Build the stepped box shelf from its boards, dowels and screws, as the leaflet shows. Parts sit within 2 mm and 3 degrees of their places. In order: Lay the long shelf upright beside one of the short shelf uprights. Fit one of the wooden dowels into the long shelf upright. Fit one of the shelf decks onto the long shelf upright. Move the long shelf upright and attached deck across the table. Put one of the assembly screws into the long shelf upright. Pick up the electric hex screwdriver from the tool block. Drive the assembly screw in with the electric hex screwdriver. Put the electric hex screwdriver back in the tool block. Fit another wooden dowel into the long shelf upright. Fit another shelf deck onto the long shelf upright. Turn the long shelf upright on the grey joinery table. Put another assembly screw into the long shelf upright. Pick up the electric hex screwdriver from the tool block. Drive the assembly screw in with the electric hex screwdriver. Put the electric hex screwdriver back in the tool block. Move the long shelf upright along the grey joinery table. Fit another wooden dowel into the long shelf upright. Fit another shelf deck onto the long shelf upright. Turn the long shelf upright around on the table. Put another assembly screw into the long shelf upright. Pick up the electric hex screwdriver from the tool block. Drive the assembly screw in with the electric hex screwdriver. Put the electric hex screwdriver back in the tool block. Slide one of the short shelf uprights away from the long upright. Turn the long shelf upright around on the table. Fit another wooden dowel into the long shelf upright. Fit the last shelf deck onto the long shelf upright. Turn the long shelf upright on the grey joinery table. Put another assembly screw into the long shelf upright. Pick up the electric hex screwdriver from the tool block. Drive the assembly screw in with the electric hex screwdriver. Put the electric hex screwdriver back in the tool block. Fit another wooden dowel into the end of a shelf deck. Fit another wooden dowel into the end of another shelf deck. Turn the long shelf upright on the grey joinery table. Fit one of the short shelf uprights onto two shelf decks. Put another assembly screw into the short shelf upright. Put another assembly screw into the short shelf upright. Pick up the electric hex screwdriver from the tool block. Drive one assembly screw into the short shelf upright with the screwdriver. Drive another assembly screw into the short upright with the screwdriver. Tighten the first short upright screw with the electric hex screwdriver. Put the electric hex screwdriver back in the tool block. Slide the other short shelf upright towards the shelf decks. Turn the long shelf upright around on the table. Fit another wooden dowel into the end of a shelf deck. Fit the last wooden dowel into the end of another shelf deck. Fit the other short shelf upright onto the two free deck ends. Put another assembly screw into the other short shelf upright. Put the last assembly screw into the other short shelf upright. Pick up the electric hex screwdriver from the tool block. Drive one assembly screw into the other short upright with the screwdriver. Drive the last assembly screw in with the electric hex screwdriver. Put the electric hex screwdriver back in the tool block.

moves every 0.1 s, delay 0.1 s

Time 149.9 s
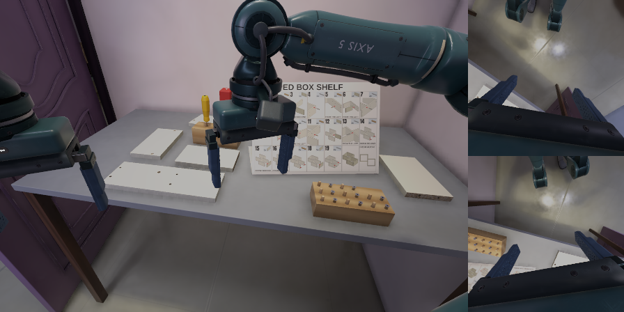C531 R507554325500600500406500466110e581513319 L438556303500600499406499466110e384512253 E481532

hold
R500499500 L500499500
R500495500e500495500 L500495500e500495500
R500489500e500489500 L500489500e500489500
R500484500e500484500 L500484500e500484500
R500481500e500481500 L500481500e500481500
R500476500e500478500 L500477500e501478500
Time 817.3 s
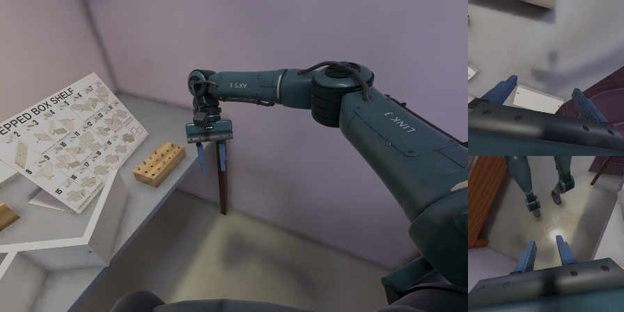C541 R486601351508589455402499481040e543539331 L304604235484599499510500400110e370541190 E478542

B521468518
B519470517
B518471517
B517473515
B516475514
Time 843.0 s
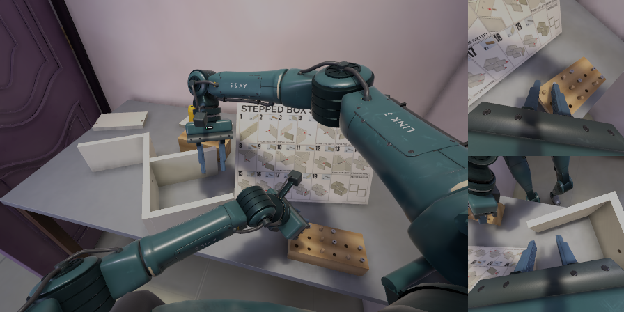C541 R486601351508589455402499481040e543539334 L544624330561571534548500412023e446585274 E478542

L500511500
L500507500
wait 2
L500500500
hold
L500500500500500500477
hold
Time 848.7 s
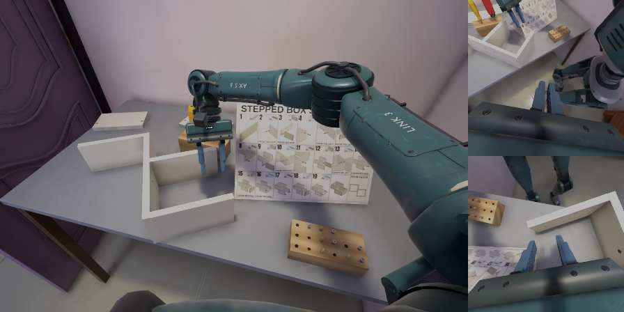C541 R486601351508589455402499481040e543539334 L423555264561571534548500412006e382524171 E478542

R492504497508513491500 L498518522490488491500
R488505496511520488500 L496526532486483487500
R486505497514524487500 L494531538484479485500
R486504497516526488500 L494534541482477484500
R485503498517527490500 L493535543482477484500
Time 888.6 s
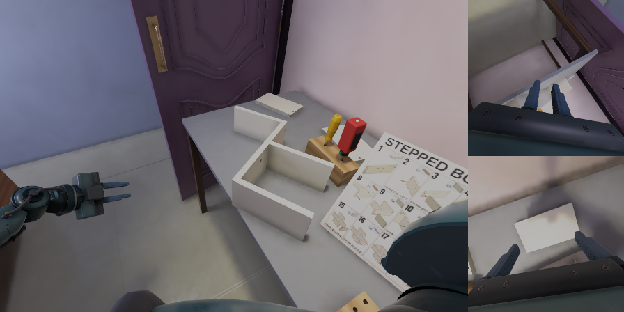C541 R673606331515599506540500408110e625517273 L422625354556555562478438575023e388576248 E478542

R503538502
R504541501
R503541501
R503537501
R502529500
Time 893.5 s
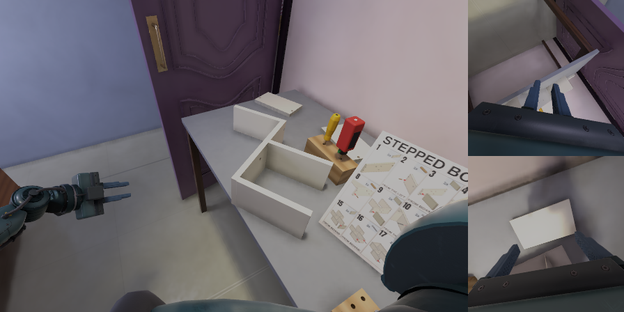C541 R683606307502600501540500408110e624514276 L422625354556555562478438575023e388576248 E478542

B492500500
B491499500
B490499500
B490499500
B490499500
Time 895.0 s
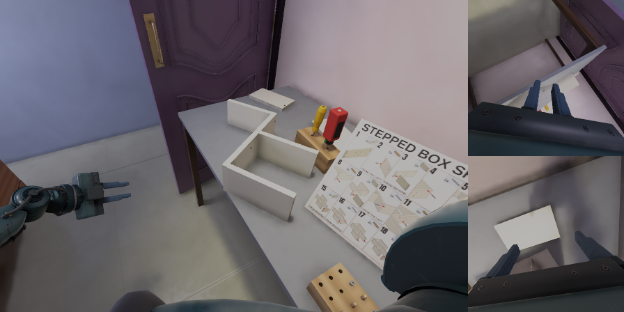C541 R683606307502600501540500408110e624514275 L422625354556555562478438575023e388576247 E478542

B495500501
B496500501
B497499500
hold
hold
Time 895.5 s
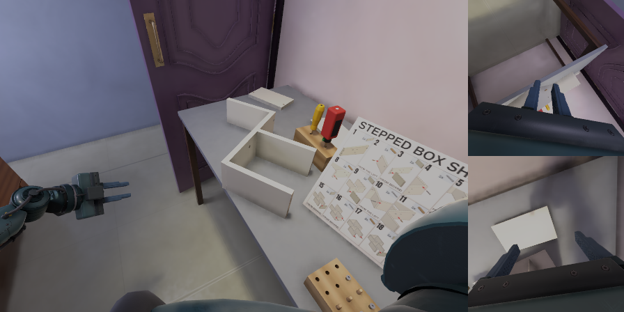C541 R683606307502600501540500408110e624514276 L422625354556555562478438575023e388576248 E478542

hold
hold
hold
hold
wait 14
R497502503500491500460
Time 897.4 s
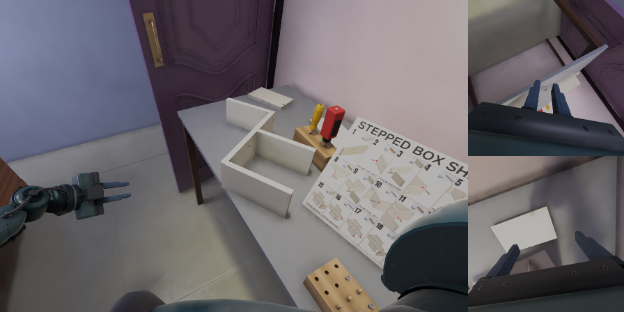C541 R683606307502600501540500408110e624514276 L422625354556555562478438575023e388576248 E478542

R493504508500481501500
R490504515499474501500
R488503522498469501500
R486501528499466501500
R485498533499466501500
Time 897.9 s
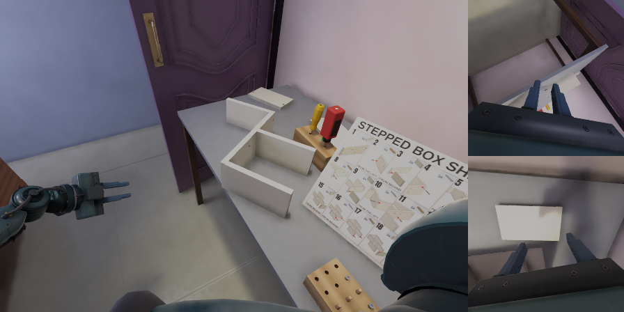C541 R679607314501600500575499434074e624515276 L422625354556555562478438575023e388576248 E478542

R482497535499467501500
R480497534499468501500
R480498528499473500500
R483499520500481500500
R490499510500490501500
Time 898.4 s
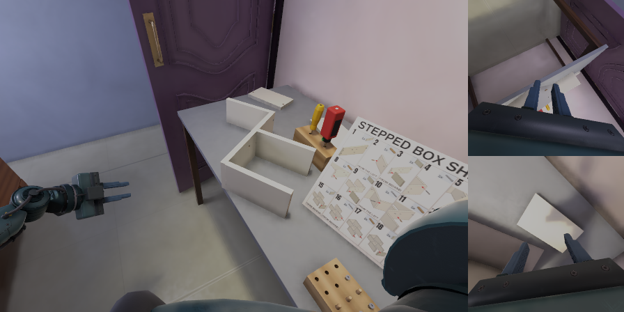C541 R668606331500600499599499484070e623518280 L422625354556555562478438575023e388576247 E478542

hold
hold
R500501500
hold
hold
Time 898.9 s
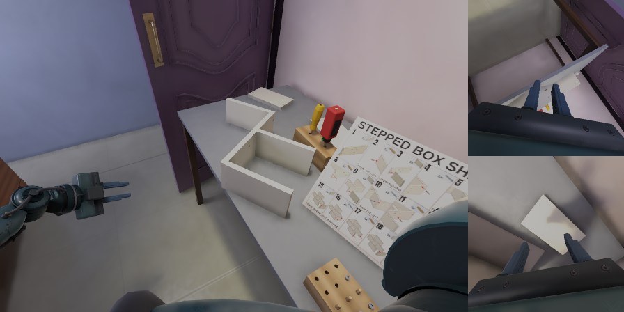C541 R667606333499600499599500490070e623518281 L422625354556555562478438575023e388576248 E478542

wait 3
R500513500
R500527499
R500538499
R500541499
R500541499
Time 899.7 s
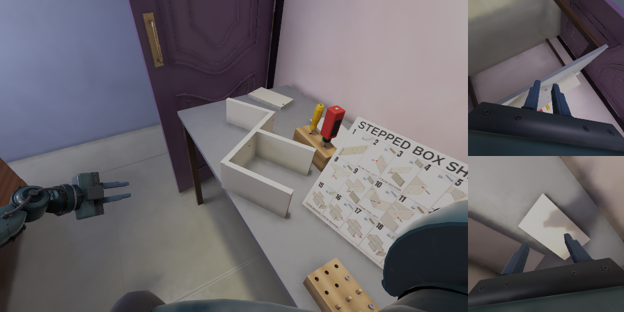C541 R667616332499600499599501489070e624524283 L422625354556555562478438575023e388576248 E478542

R500538499
R500530499
R500521500
R500516500
R500514500
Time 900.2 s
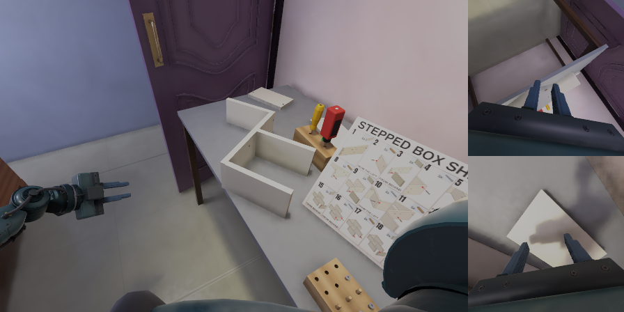C541 R667634332499600499599501489070e623537287 L422625354556555562478438575023e388576248 E478542

R500514500
R500513500
R500509500
hold
hold
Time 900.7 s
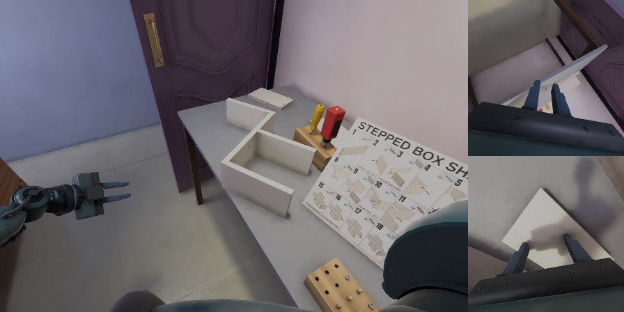C541 R667638332499600499599501489070e623542289 L422625354556555562478438575023e388576248 E478542

R508508489
R515507477
R519507469
R519506466
R518505466
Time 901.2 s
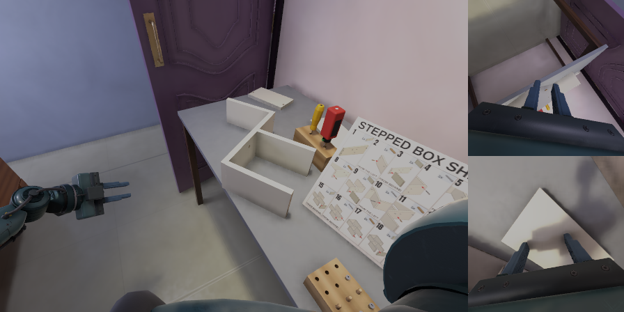C541 R671638326499600500599501489070e624541287 L422626354556555562478438575023e388576248 E478542

R518505465
R518505465
R517505465
R515505465
R512505465
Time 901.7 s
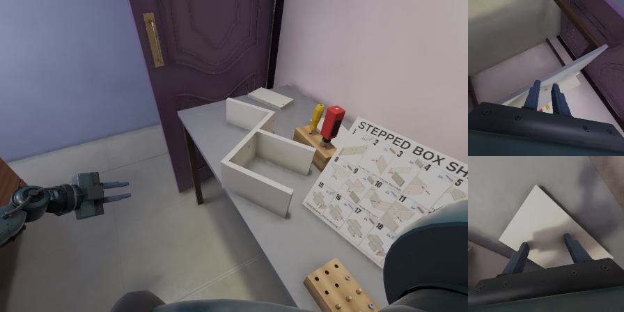C541 R682638307499600500599501489070e624541286 L422625354556555562478438575023e388576248 E478542

R499505468500500499500
R484505470
R476505475
R476504480
R483494488
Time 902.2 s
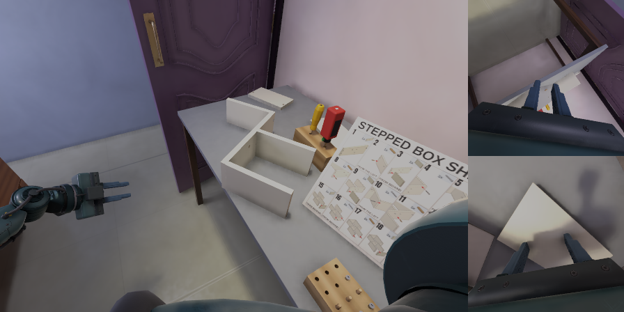C541 R681638293500600501599500489070e624533286 L422625354556555562478438575023e388576248 E478542

R492483495
R499469500
R499462500
R500453501
R500447501
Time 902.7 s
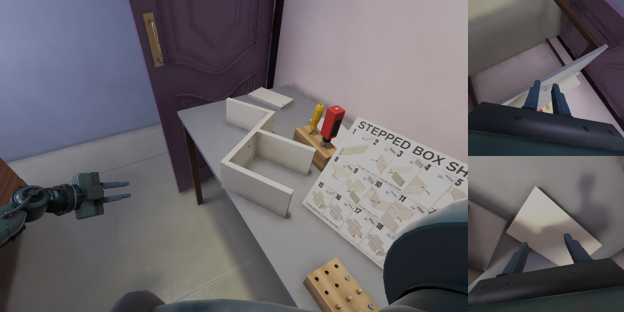C541 R675627289500600500599500489070e621519286 L422625354556555562478438575023e388576248 E478542

R499453500
R499465499
R500482500
hold
hold
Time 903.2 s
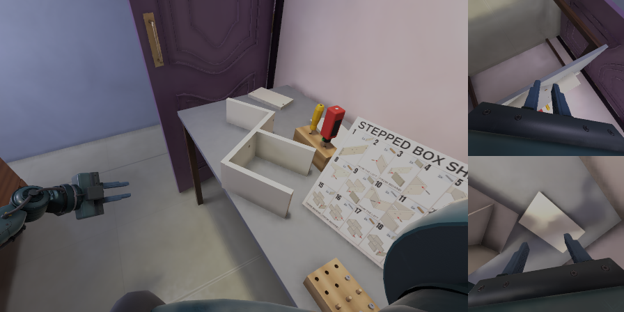C541 R676606289500600500599500489070e616504286 L422625354556555562478438575023e388576248 E478542

hold
hold
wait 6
R499488491
R497476481
R494467469
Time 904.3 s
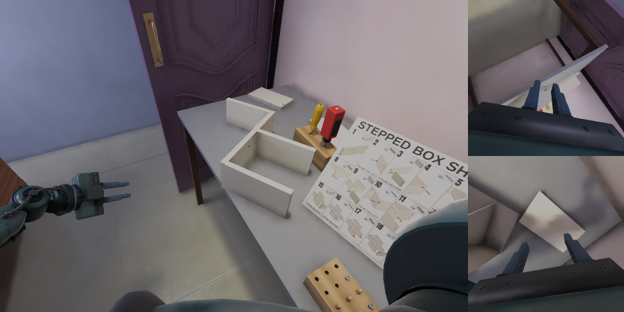C541 R675605287500600500599500490070e615503285 L422625354556555562478438575023e388576247 E478542

R493467462
R494477464
R495488471
R497496483
hold
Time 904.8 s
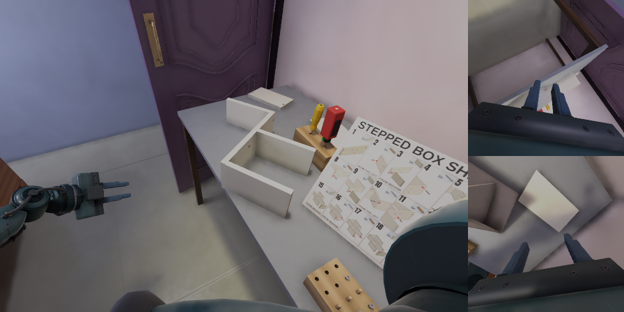C541 R673592272500600500599500490070e611492277 L422625354556555562478438575023e388576248 E478542

hold
hold
R507512506500507500540
R514524515501515500500
R517529529502520500500
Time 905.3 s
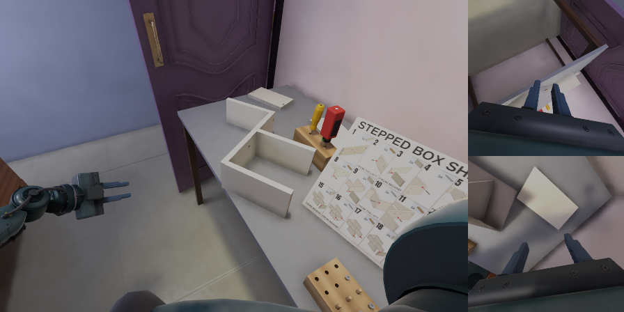C541 R674592270500600500599500486075e613493277 L422625354556555562478438575023e388576248 E478542

R516526540502522499500
R510521538501519499500
R503516529501514499500
R500509516501508499500
hold
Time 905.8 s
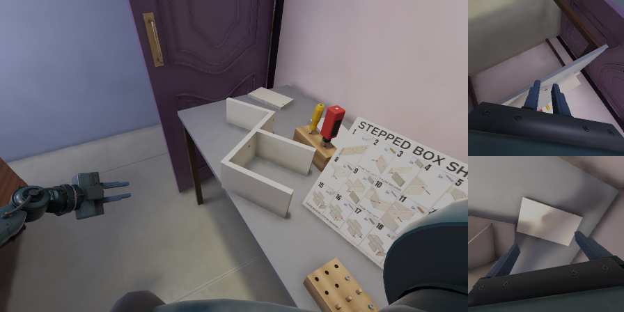C541 R679605287501600502588500453110e617506285 L422625354556555562478438575023e388576247 E478542

hold
hold
hold
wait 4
R500513501
R500527501
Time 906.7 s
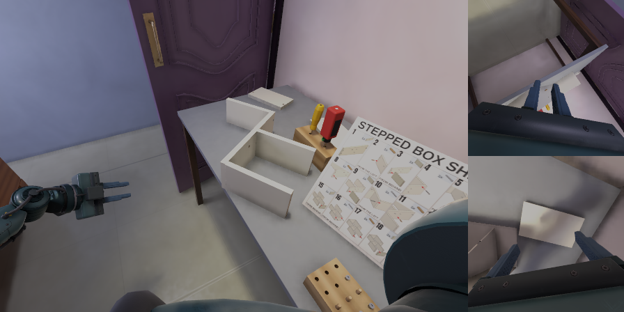C541 R679606288501600502587500451110e617507286 L422625354556555562478438575023e388576248 E478542

R501539501
R501542501
R501541501500499500500
R501537501
R500529500
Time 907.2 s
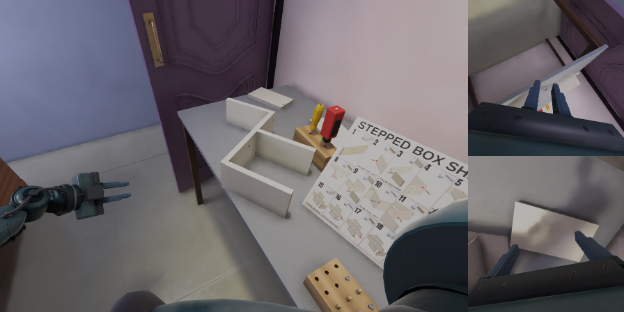C541 R679627289501600502588500452110e622520285 L422625354556555562478438575023e388576248 E478542

R500521500
R500516500
R500515500
R500514500
R501512500
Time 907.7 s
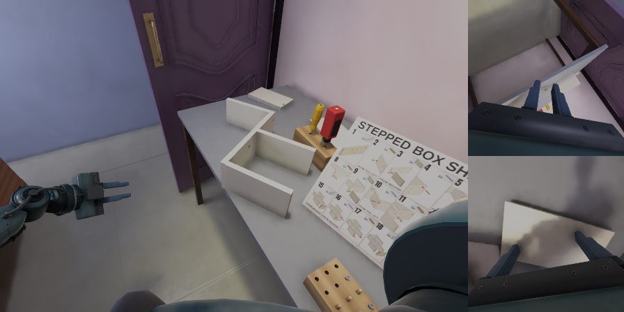C541 R679638289501600502588500452110e624530285 L422625354556555562478438575023e388576248 E478542

R500509500
hold
hold
R505508499500506499500
R510507498500513499500
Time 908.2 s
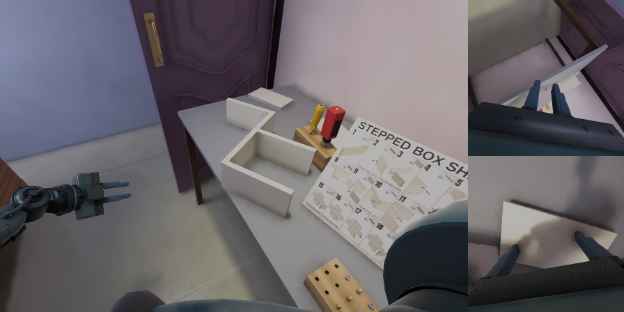C541 R680639289500600503587501451110e625533285 L422626354556555562478438575023e388576248 E478542

R511507497499516499500
R511507497499517499500
R509507496499517499500
R505507494499517499500
R497507491499518499500
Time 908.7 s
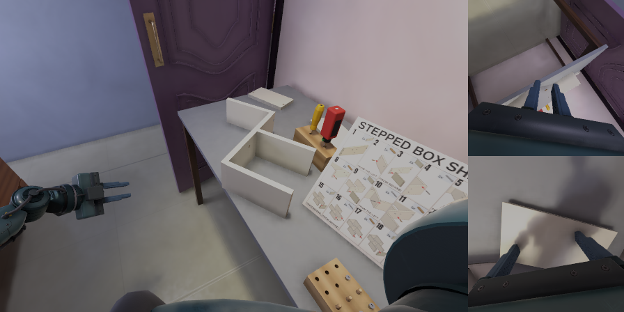C541 R685639288501600502570501429110e625538285 L422626354556555562478438575023e388576248 E478542

R490507489499518500500
R484507487498518500500
R479507486498518501500
R480507487499517500500
R480507487499517500500
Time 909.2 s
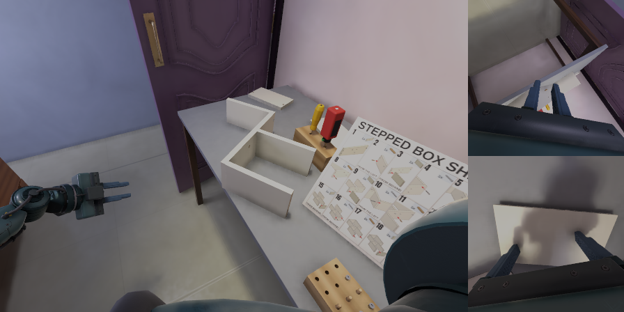C541 R679639283501600502543501410110e624533285 L422626354556555562478438575023e388576248 E478542

R481507488499517501500
R484507490499517501500
R486507491499516501500
R487505492499513501500
R491496495499508501500
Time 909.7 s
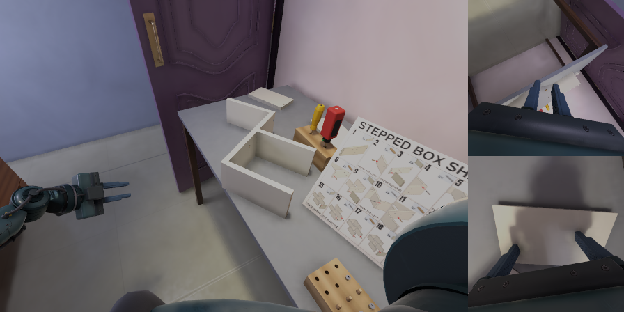C541 R672639278501600501516501401110e623526286 L422626354556555562478438575023e388576248 E478542

R495484497
R500470500
R500462500
R499453500
R499446500
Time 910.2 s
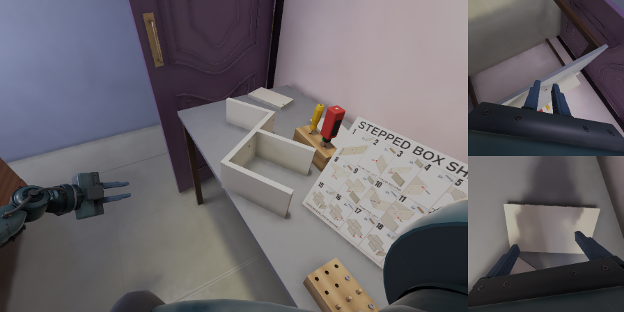C541 R670625277501600500511500401110e620516287 L422625354556555562478438575023e388576248 E478542

R499451500
R500464500
R500482500
R500495500
hold
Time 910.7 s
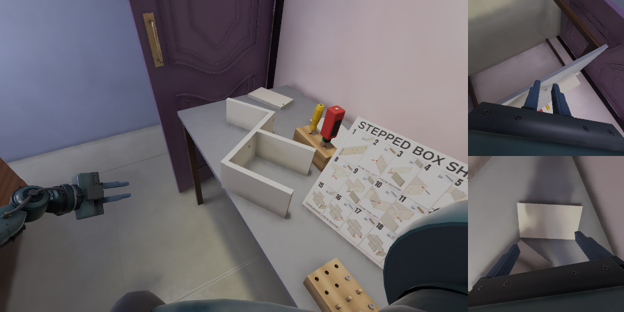C541 R670606276501600500511500401110e613501288 L422625354556555562478438575023e388576248 E478542

hold
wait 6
R496498495497493504460
R491495490494484508500
R487492485492477511500
R484491483492473513500
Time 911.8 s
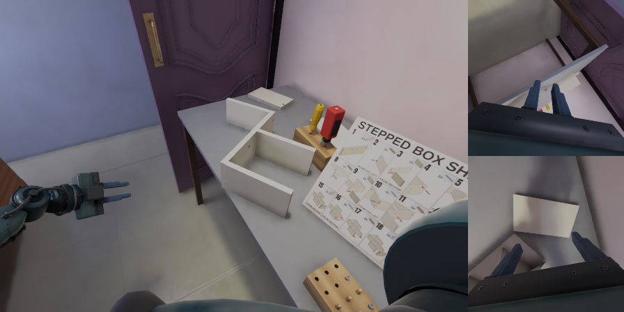C541 R667605274493600494527496404094e613502288 L422625354556555562478438575023e388576248 E478542

R484490481492471514500e498501505
R484489481492471515500e498501505
R485488481492472516500
R486487481493472516500
R487486481494472517500
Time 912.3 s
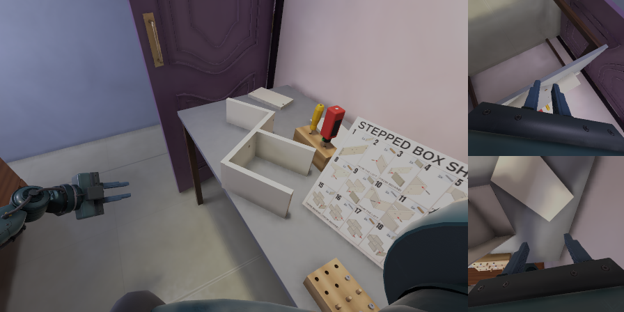C541 R659599263476593471574498432070e613502289 L422625354556555562478438575023e388576248 E478542

R488486481494472518500
R489486481494472518500
R490486482495472519500
R491485482496473520500
R493486483496474520500
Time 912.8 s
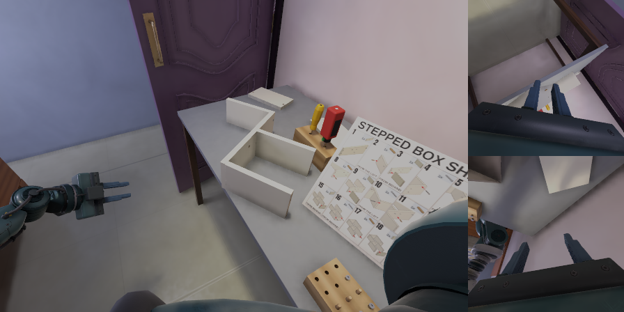C541 R653591253469579448595523478070e612500289 L422625354556555562478438575023e388576248 E478542

R494486484496474520500
R496486485496474520500
R497486485496474521500e496497504
R498487486496474522500
R499488487496475522500
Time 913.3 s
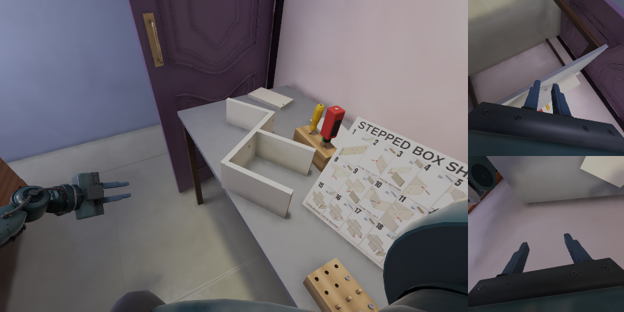C541 R651583244473563428579557520070e610498290 L422625354556555562478438575023e388576248 E478542

R500490489496475522500
R501491490496476522500
R502491491495476522500
R503492493495476522500
R504494494495476523500
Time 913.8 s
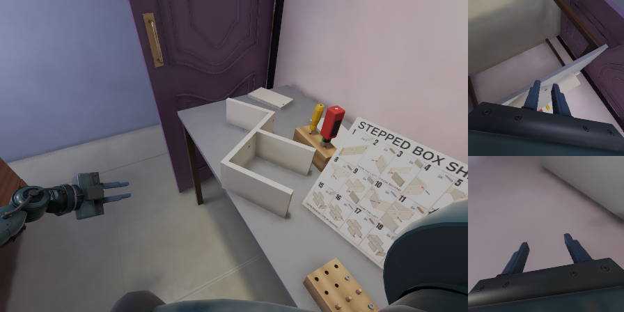C541 R651578239487548413534584542070e608495290 L422626354556555562478438575023e388576248 E478542

R504496496495476523500
R505498497495476523500
R505499499494476523500
R504501501494476523500
R504503503493477522500
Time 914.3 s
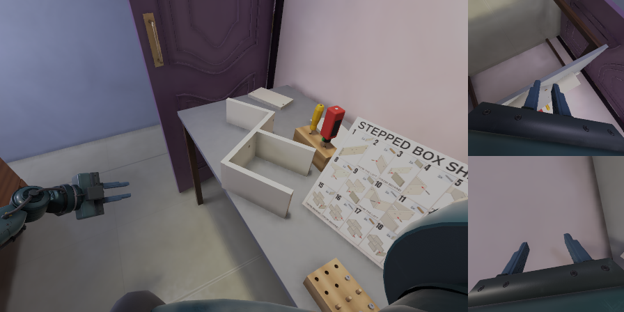C541 R654577237510538408476590535070e606493291 L422626354556555562478438575023e388576248 E478542

R504504505493477522500
R503507507493476522500
R502509508492476522500
R501511510492476522500
R499513512492476521500
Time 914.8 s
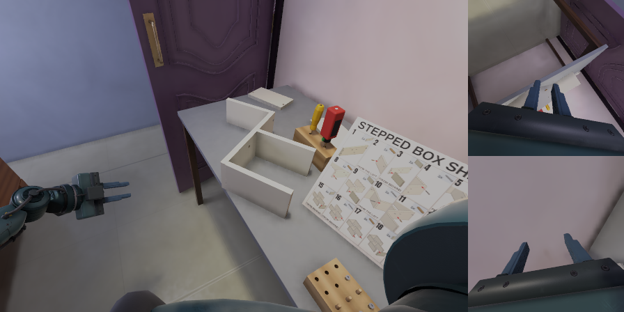C541 R655580240535535413431573502070e604492292 L422626354556555562478438575023e388576248 E478542

R497515514491475520500
R496517516491475520500
R494519518491475520500
R491520519491474519500
R488522520490474518500
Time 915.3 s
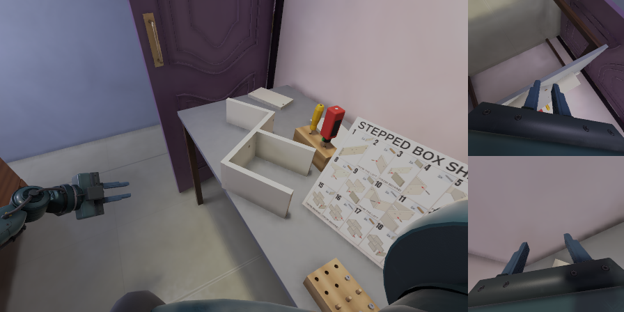C541 R653589249559540430420540455070e603493296 L422626354556555562478438575023e388576248 E478542

R487524521490473517500
R489526522491472515500
R492528521491471513500
R498530520492469509500
R501530518494469506500
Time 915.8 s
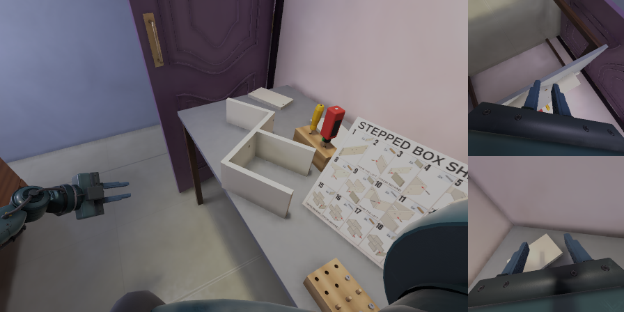C541 R647603260577549458449508415070e605501299 L422626354556555562478438575023e388576248 E478542

R502525515496474504500
R501518511497481503500
R501510507498490502500
hold
hold
